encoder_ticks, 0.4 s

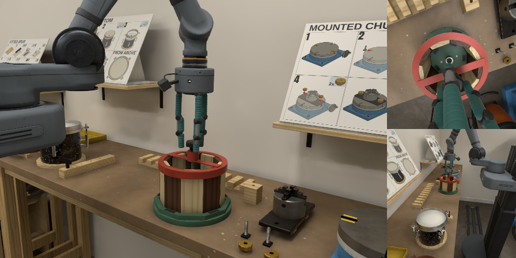R joints 18 16 21 131 -8 33 -65, 437 -199 184, -1 1 -100, 38 -92 -1, 47. Torso joints 876. Base. Camera -251 -704 414, 79 58 -22, 59 -81 1
2252,2228,2289,3538,1957,2424,1309,47,876,0,0,2048

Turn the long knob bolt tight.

2348,2073,2286,3543,1946,2423,752,47,876,0,0,2048
